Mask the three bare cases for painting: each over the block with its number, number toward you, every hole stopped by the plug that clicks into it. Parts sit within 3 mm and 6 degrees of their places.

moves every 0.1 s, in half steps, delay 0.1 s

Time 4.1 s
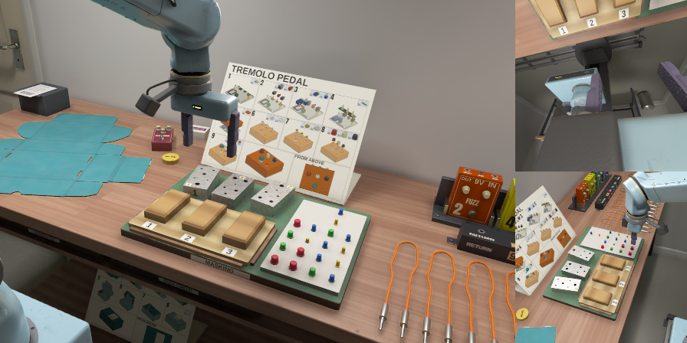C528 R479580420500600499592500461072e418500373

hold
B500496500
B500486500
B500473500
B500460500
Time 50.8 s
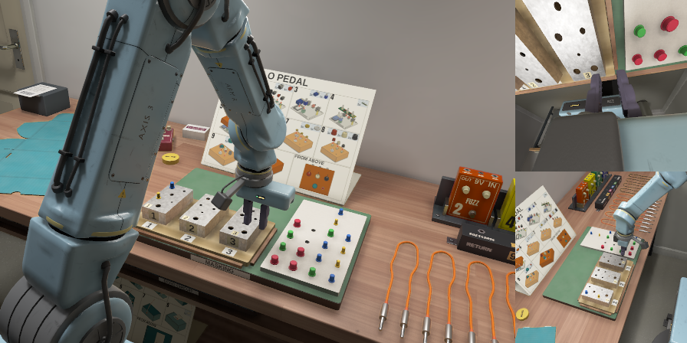C528 R508623422499600500592501461021e480509378

R539538468
R520526482
R507510493
hold
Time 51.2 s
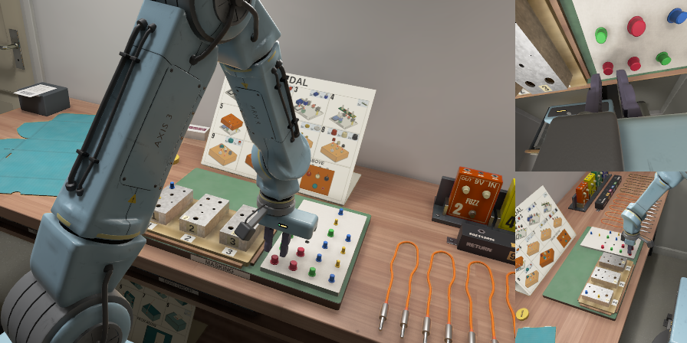C528 R517631415499600500592501461021e488512379

hold
hold
hold
R499514502
R500528500
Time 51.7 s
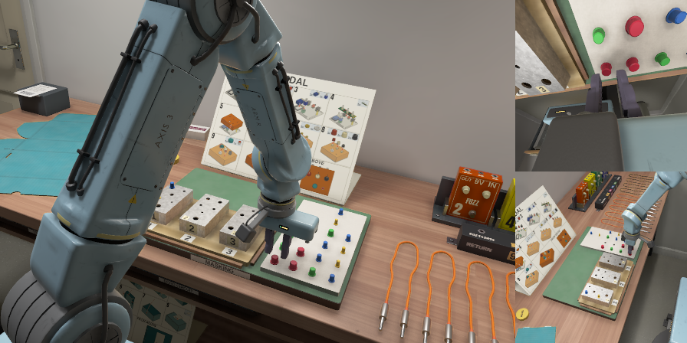C528 R517632415500600500592501461021e488512379

R500524500
R501512498498500499479
R501504498
R503502499
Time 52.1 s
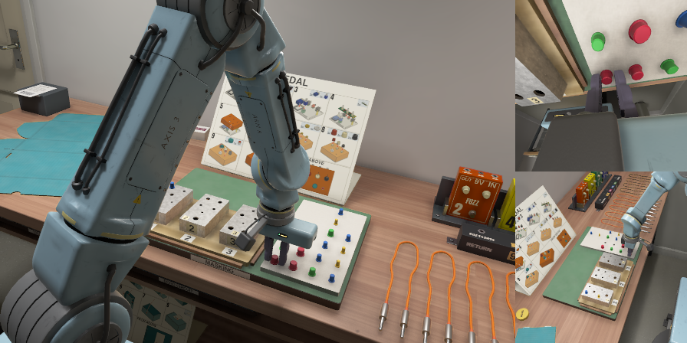C528 R517636414500600500592500461014e490514382

hold
hold
hold
R500486500
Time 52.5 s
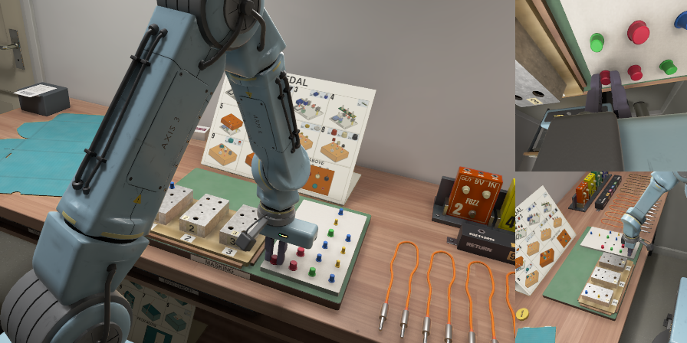C528 R518636414500600500592500461012e490515382

R497468501
R487452505
R471446514
R445458527
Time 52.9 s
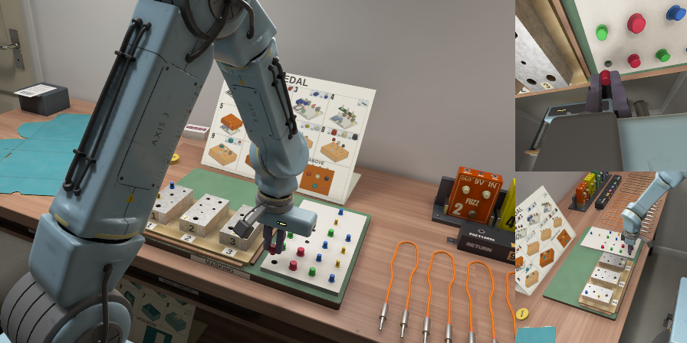C528 R516628415500600500592500461012e486511378

R421476540
R409492547
R408498546
R409500544502500501500
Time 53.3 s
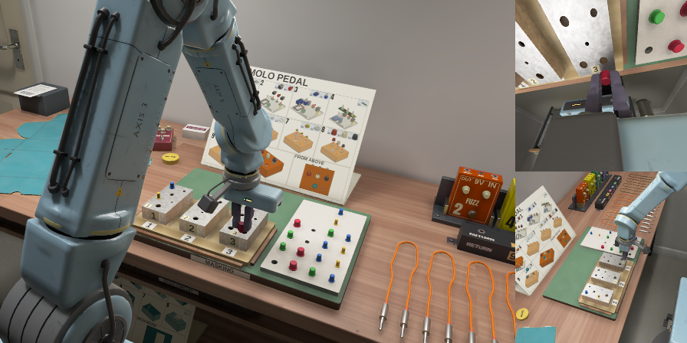C528 R499624424500600499592499461012e476508378

R406500545
R408500546
R407500547
R411502545
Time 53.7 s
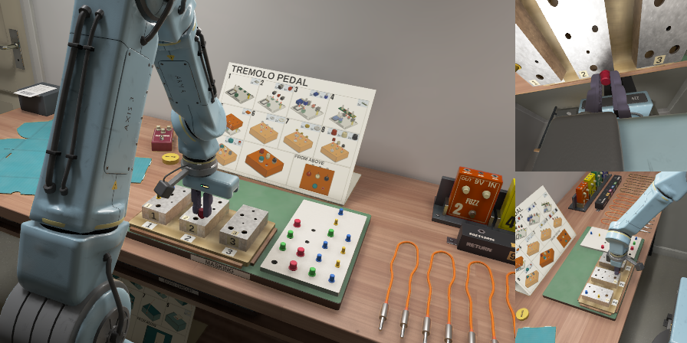C528 R478624434500600500592500461012e467508383

R416502541
R427500535
R441500530
R458504522
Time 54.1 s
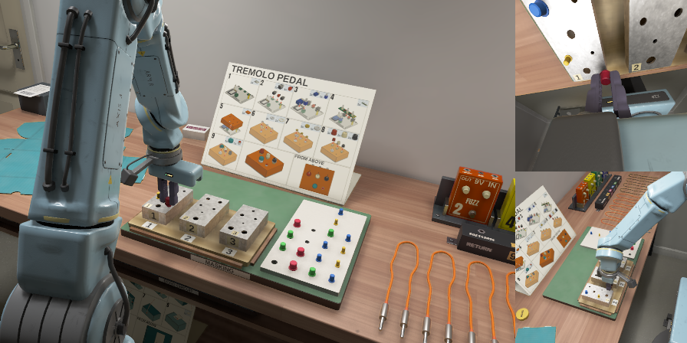C528 R461624443500600500592500461012e459510388

R474506513
R488502506
hold
hold
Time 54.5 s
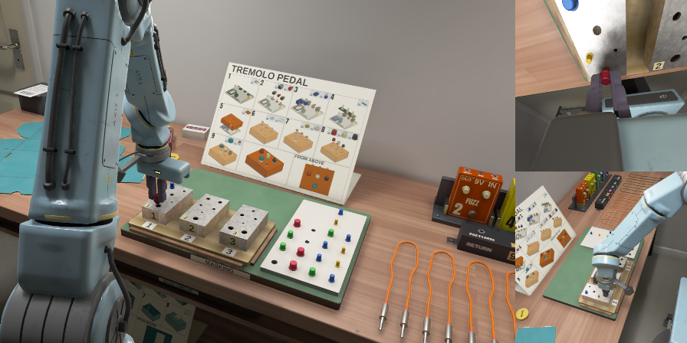C528 R456624445500600500592500461012e457511391

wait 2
R500506500
R503512499
R503514499
R500514500
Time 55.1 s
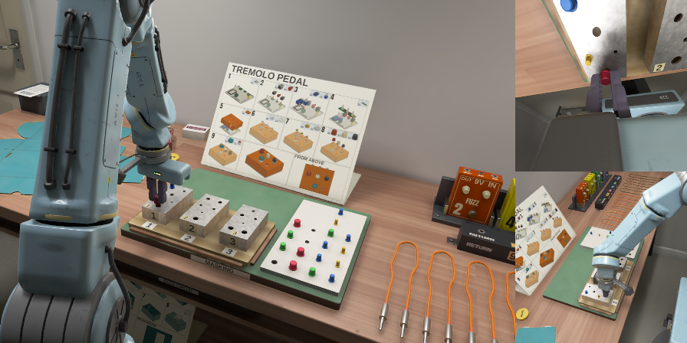C528 R456626445500600500592500461012e457512392

R499522502
R502528501
R502528501
R500524500
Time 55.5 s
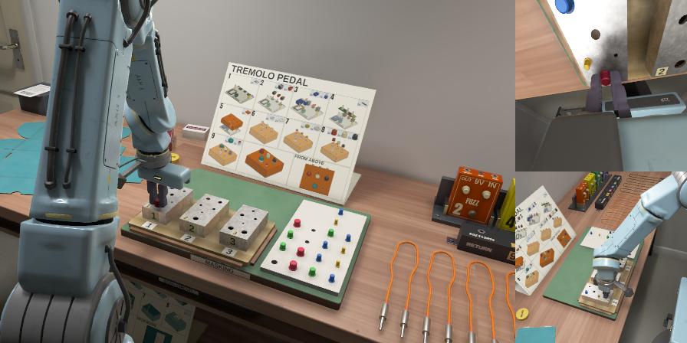C528 R456628445501600501592500461013e457513393

R500512500
R500504500
R500502500
hold
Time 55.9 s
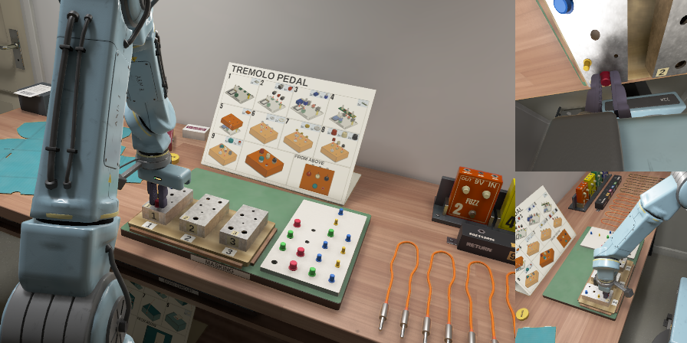C528 R456628445500600500592500461012e457513393

hold
R500502500499500502510
R500502500499500502507
hold
hold
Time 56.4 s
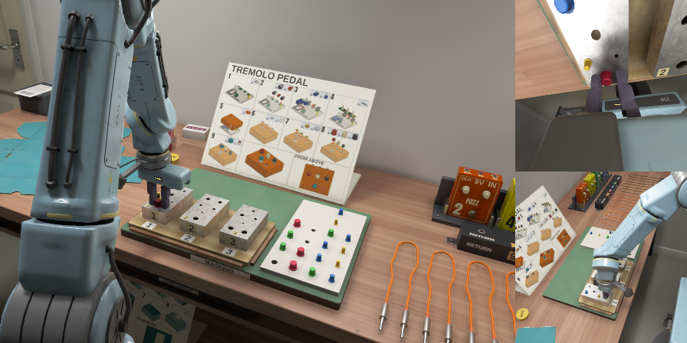C528 R456628445500600500592500461020e457513393

R500492500
R499476502
R514464497
R541468487
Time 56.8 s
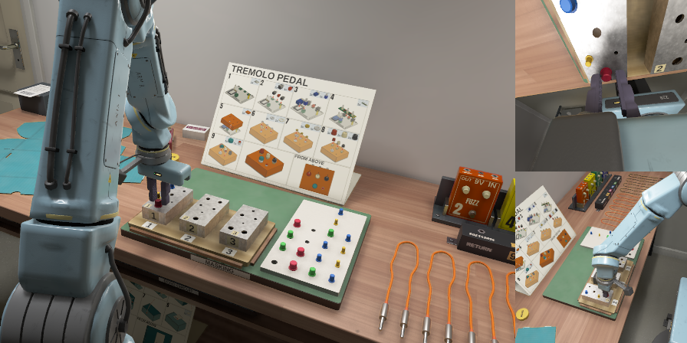C528 R456625445500600500592500461020e457512392

R571480478
R591490473
R601496470
R605500468
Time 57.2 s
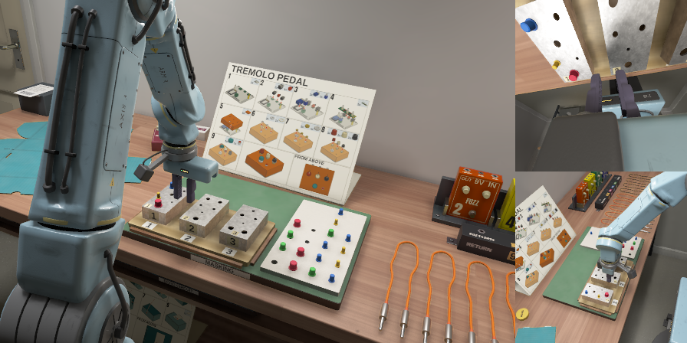C528 R473621440500600500592500461020e463509386

R603502467
R604500469
R604502469501500498500
R604508469
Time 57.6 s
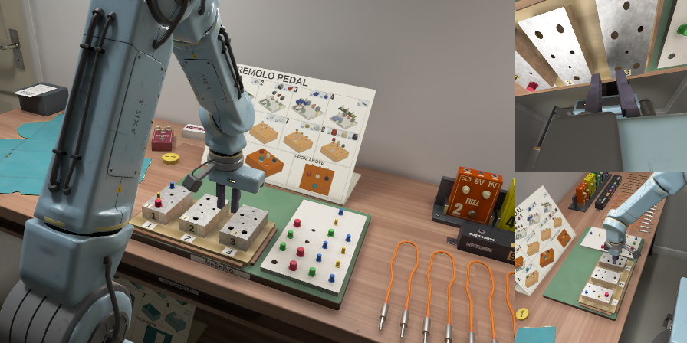C528 R496621433499600500592501461020e472509382

R598520470
R591536473
R576546477
R552540485
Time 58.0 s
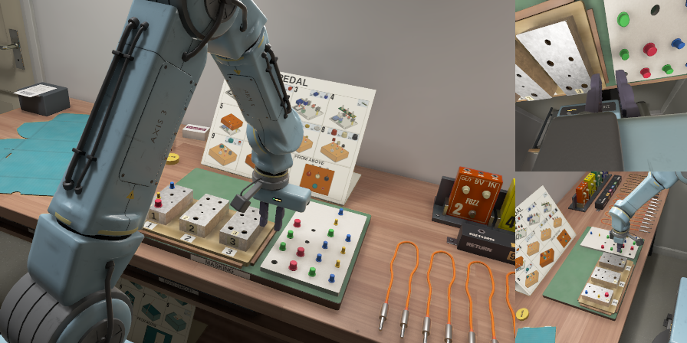C528 R517627427499600500592501461020e484512382

R528526490
R512510496
hold
hold
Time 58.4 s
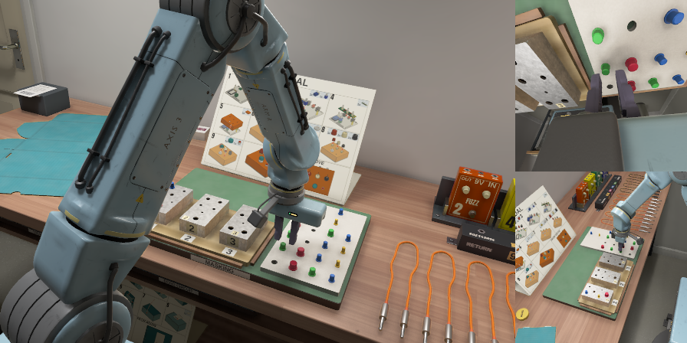C528 R522631425500600500592500461020e490516385

hold
hold
R500516500
R500530500
R500526500
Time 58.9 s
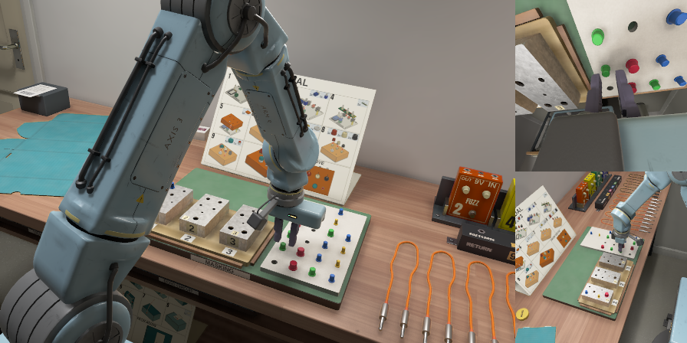C528 R522634425500600500592500461020e491516385

R501512498500500500481
R501504498
R503502499
hold
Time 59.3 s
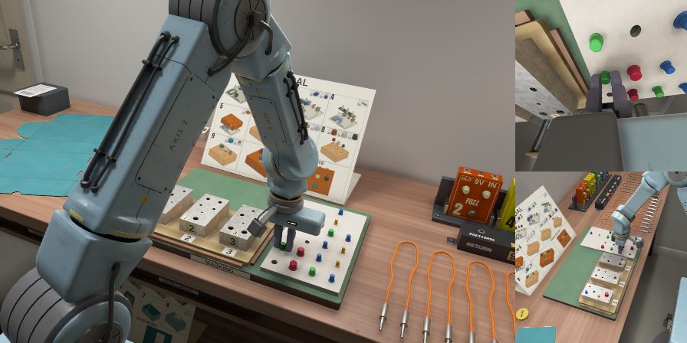C528 R522636425500600500592500461011e492518387

hold
hold
hold
hold
R500484500
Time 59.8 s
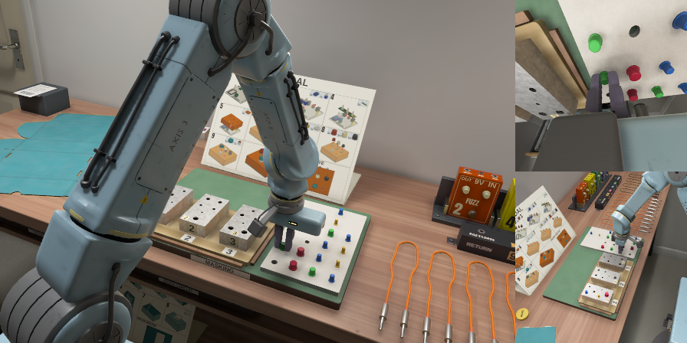C528 R523636425500600500592500461010e492518387

R497466501
R485452507
R470448516
R444460529
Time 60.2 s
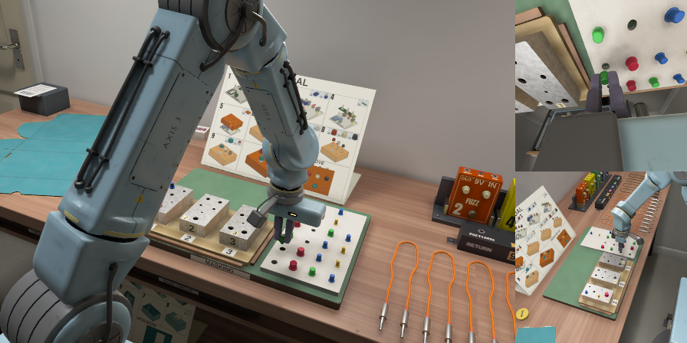C528 R521630425500600501592500461010e489515384

R421478540
R412492546
R409498547
R407500547
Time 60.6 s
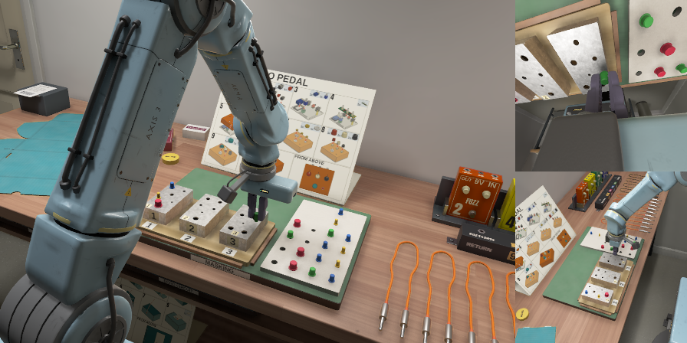C528 R506624434500600500592500461010e479512385

R408500549
R409500547
R409500547
R412500546
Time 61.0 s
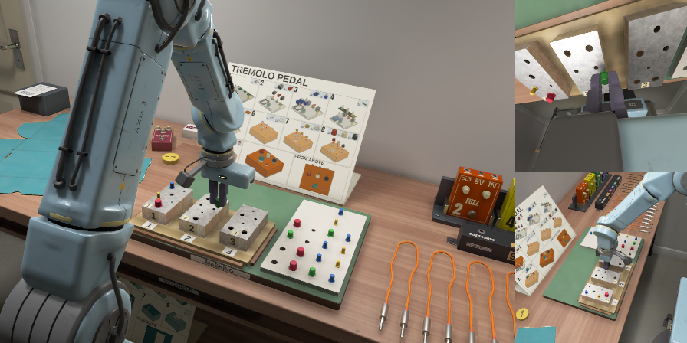C528 R486624444500600500592500461010e470512390

R416500544
R428502538
R440502531
R458502522
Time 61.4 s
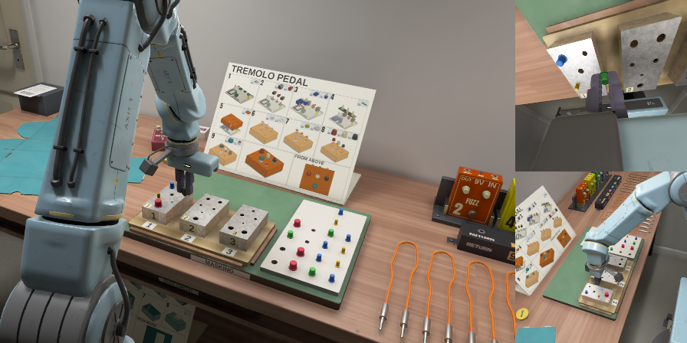C528 R468624454500600500592500461010e461515395

R474504513
R488504506
hold
hold
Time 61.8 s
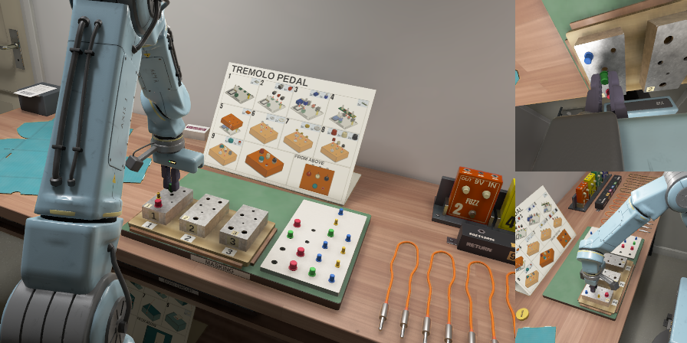C528 R461625457500600500592500461010e458516398

hold
hold
R501504498
R503510499
R502514501
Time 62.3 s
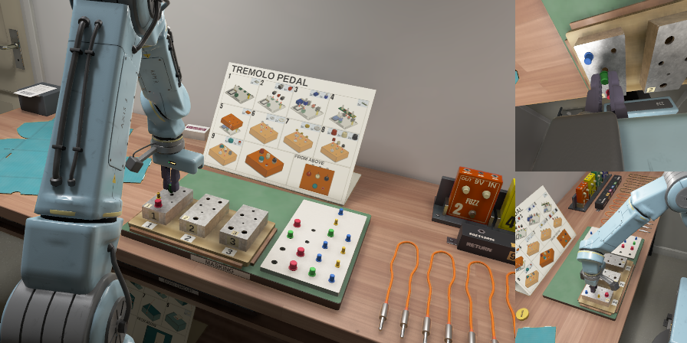C528 R461625457500600501592500461010e458516398

R500516500
R500522500
R500526500
R500524500
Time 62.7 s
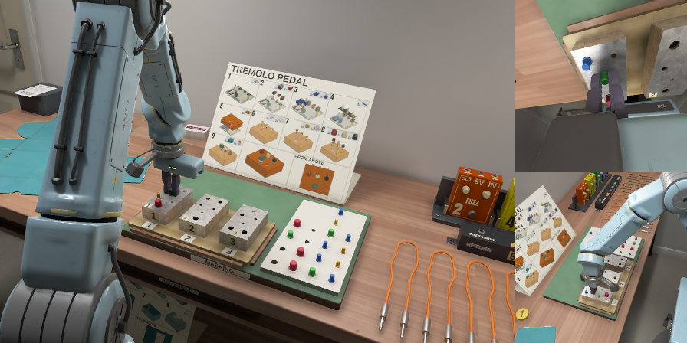C528 R461628457500600501592500461010e459517400

R500522500
R500512500
R500502500
R500500500
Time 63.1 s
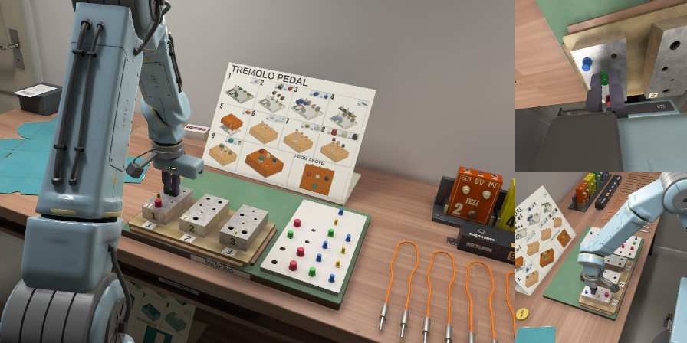C528 R461628457501600501592500461010e458517400

R500500500499500502500
hold
hold
R500500500500500500510
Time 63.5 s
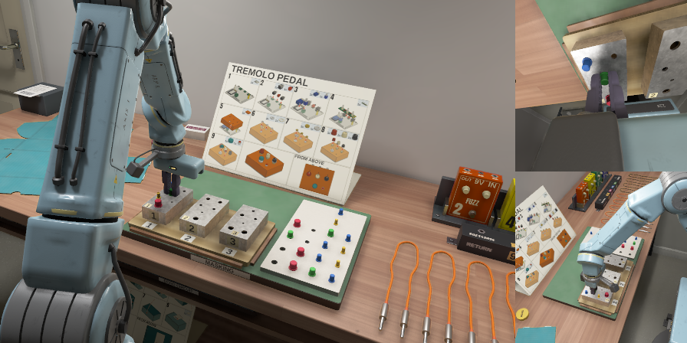C528 R461628457500600500592500461010e459517400

R500500500500500500506
hold
hold
R500498500
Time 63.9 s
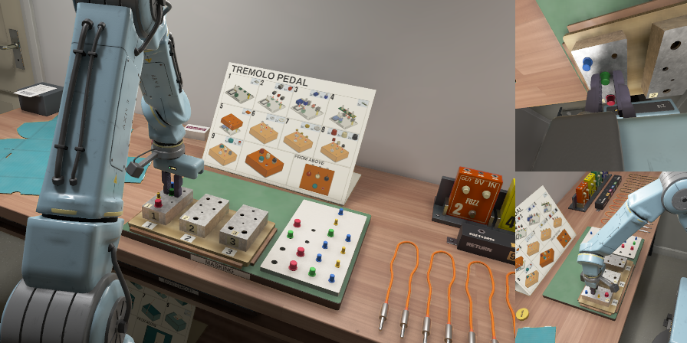C528 R461628457500600500592500461016e459517400

R500482500
R503466499
R528462498
R558468496500500500497
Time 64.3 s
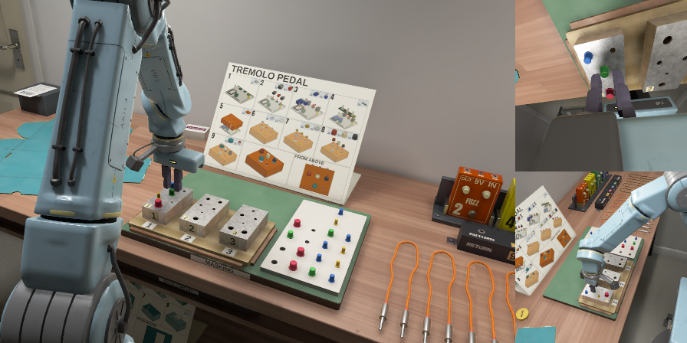C528 R462623457500600500592500461016e459516398

R587480494
R601488491
R608494492
R609500490
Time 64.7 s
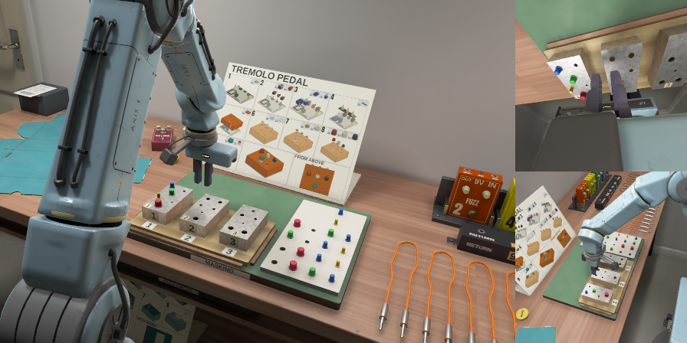C528 R481619455500600500592500461013e466514394

R609502490
R611500491
R608500492
R608500492
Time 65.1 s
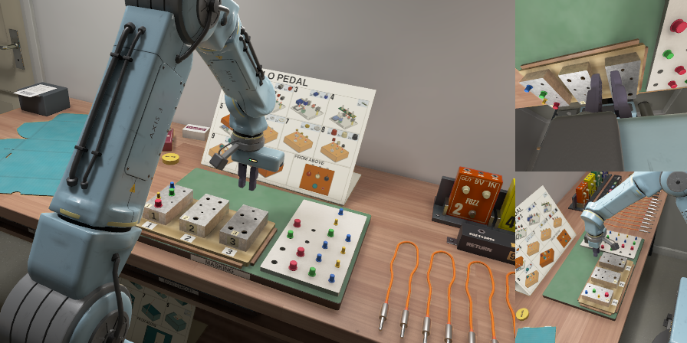C528 R506619453500600500592500461013e478517394

R606500490
R609500490
R606508490
R603518491
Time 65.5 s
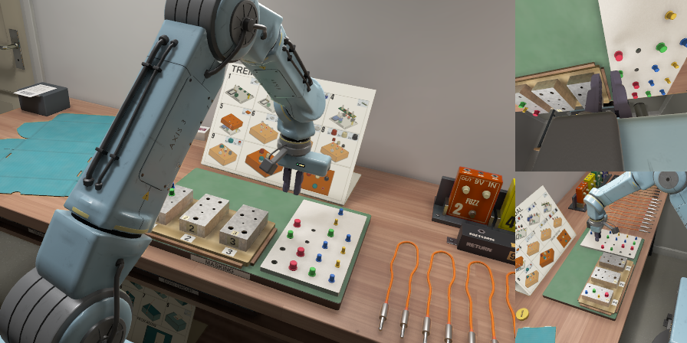C528 R529619451499600500592500461013e490521395

R598536492
R587548494
R563548497
R541536497
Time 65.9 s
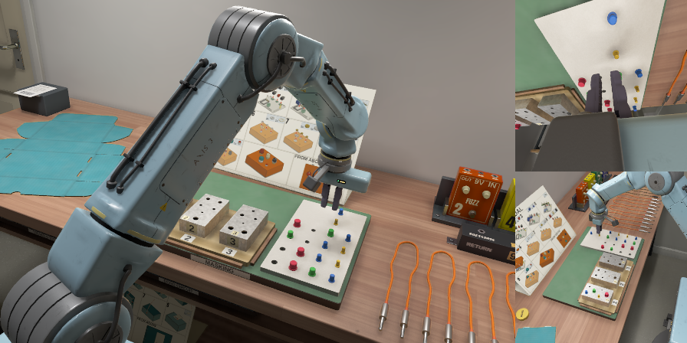C528 R550628449499600500592501461013e503531397

R518518498
R504506501
hold
hold
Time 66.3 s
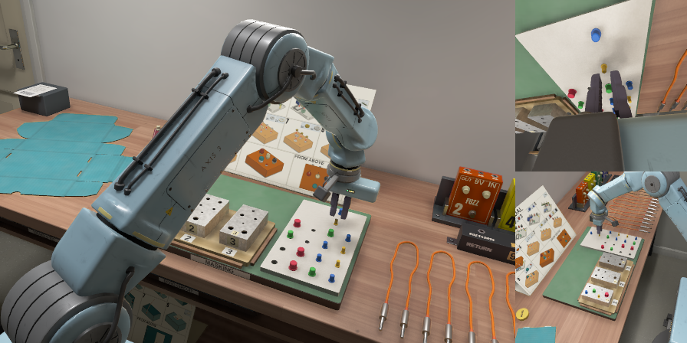C528 R553631449500600500592500461013e507535398

hold
R500516500
R499530502
R500528500
R500512500500500500487
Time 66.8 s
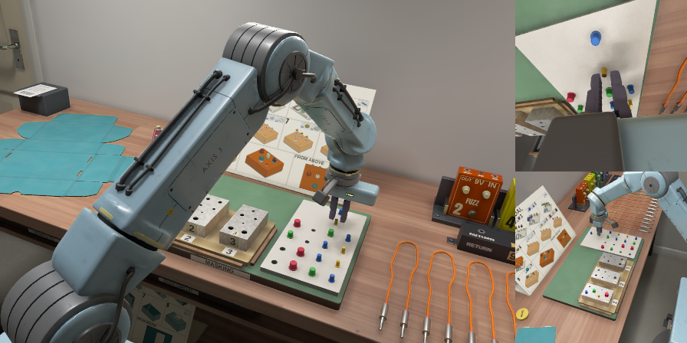C528 R553635449500600500592500461013e508537399

R501504498
R503502499
hold
hold
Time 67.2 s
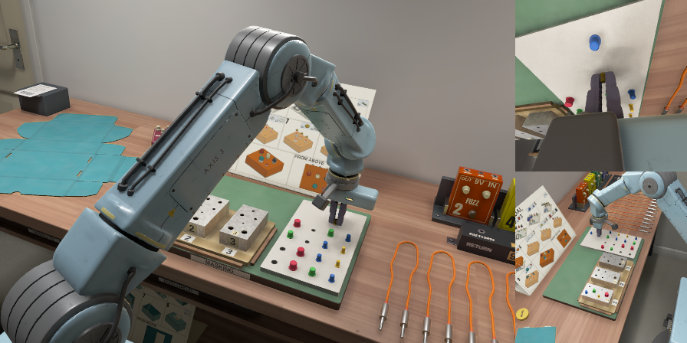C528 R554636449500600500592500461006e508538400

hold
hold
R501486498
R496468499
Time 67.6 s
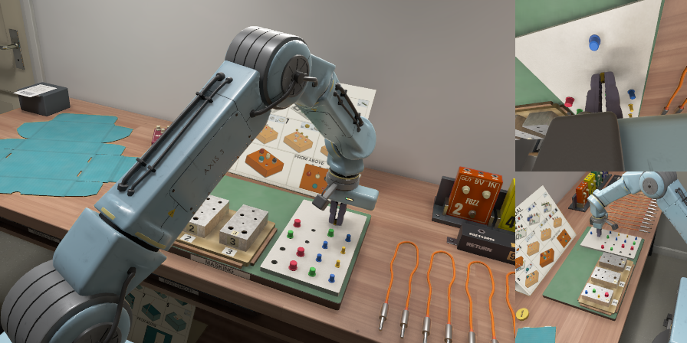C528 R554636449500600500592500461006e508538400

R471456500
R444456500
R417460501
R401468500
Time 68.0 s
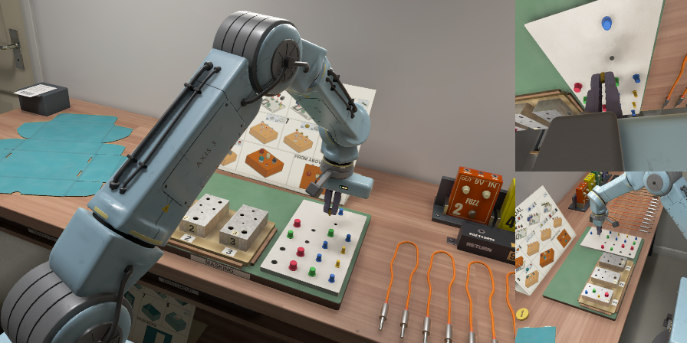C528 R548628449500600500592500461006e503531397

R392482501
R391494500
R391500500
R389500499
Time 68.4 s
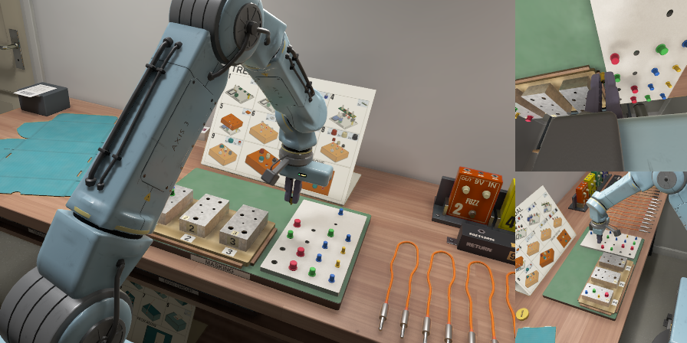C528 R525624449500600500592500461006e489522395

R389502499
R391502500
R390500502
R391500500
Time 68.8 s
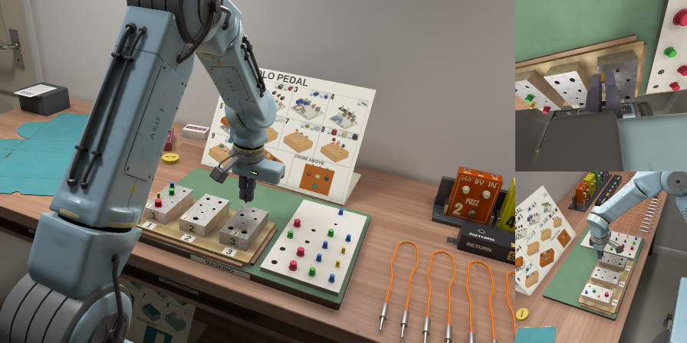C528 R500624449500600500592500461006e477516394

R392500498
R396500499
R408500500
R424502501
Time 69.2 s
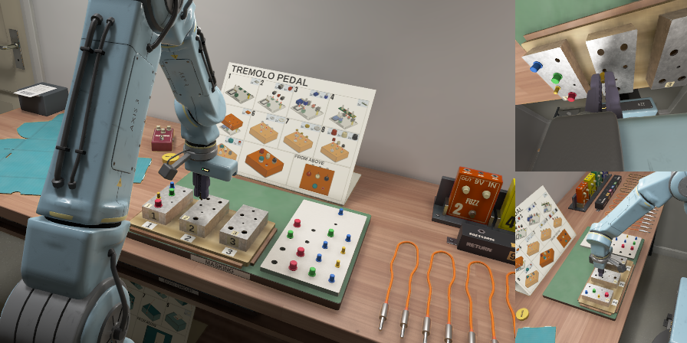C528 R476624449500600500592500461006e465513393

R446504501
R467504499
R484502499
hold
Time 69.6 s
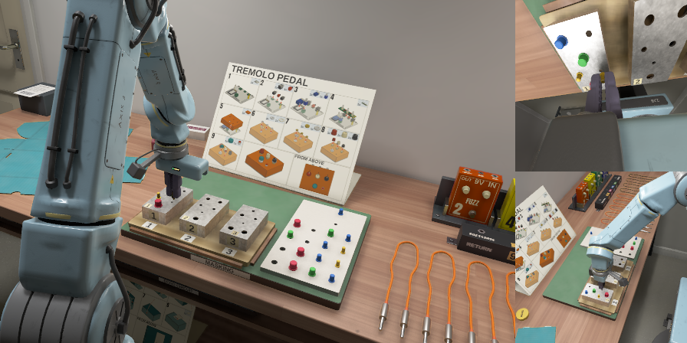C528 R464624449500600500592500461006e459513393

hold
hold
hold
R502504501
R503506502
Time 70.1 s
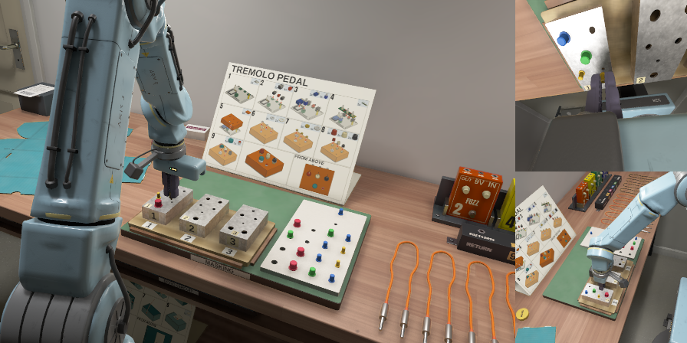C528 R463624449500600500592500461006e459513393

R503506502
R502508501
R500512500
R500514500
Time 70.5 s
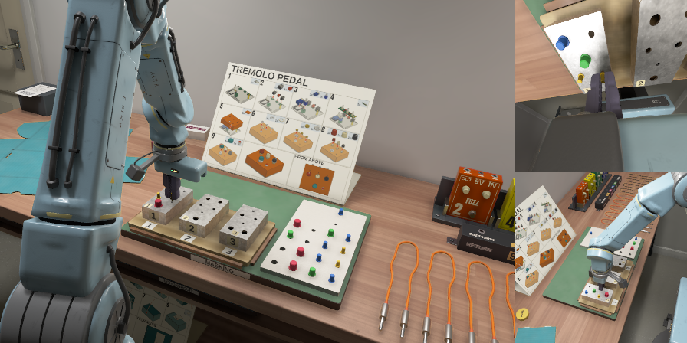C528 R464626449500600500592500461006e459513394

R500526500
R500536500
R500536500
R500534500497500501500
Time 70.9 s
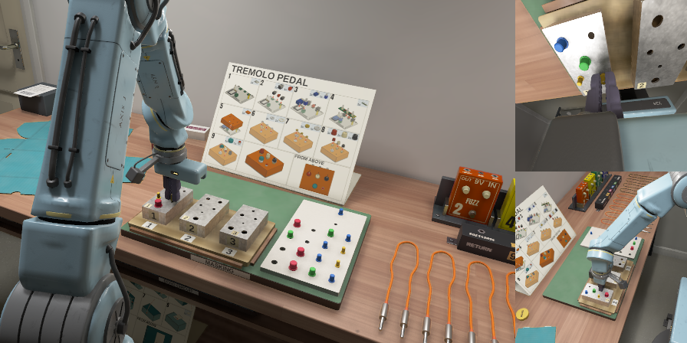C528 R464627449500600501592500461006e459514395

R500524500
R498514499
R498512499
hold
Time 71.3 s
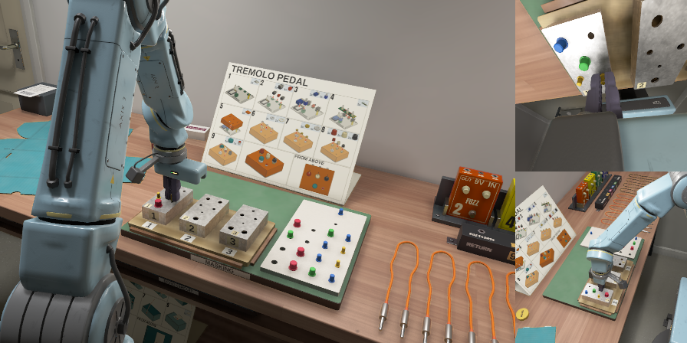C528 R464627449500600500592500461006e459514395

hold
R498502499
R498494499
R500488500
R500486500
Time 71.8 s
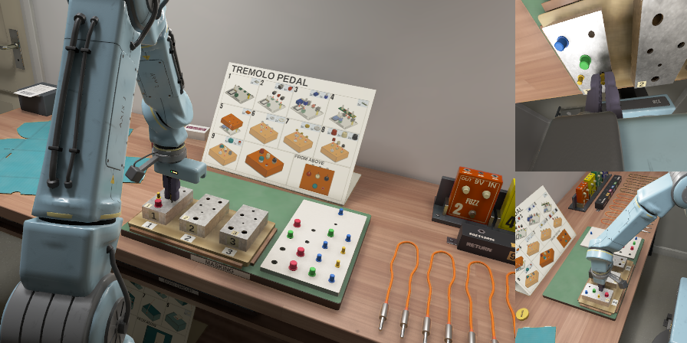C528 R463626449500600500592500461006e459514394

R500492500
hold
hold
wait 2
R500508500
